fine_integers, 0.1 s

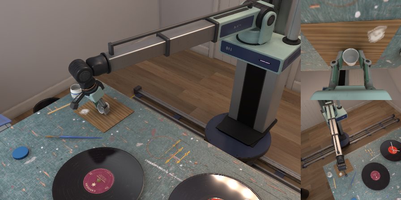R 906 -207 24, -29 0 -96, 0 -100 0, 41. Camera 1501 663 879, -56 -55 -62, -68 73 -3
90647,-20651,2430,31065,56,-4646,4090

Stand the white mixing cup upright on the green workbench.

90646,-20653,2730,31107,49,-4155,3602
